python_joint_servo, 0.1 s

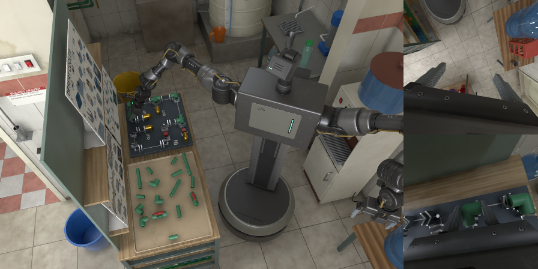R joints 90 123 -130 85 -19 -6 -73, 90 -845 71, 31 -44 -85, -82 -57 0, 44. L joints -20 133 24 115 -69 35 138, 419 446 399, 0 0 -100, 0 100 0, 110. Torso joints 817. Camera 1038 70 1549, -53 -25 -81, -38 92 -3
right.servo_j([1.566, 2.155, -2.276, 1.483, -0.330, -0.111, -1.277])
right.gripper.move(0.044)
left.servo_j([-0.347, 2.320, 0.413, 2.004, -1.197, 0.602, 2.411])
left.gripper.move(0.110)
torso.move(0.817)

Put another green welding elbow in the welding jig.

right.servo_j([1.596, 2.146, -2.320, 1.466, -0.310, -0.113, -1.281])
right.gripper.move(0.037)
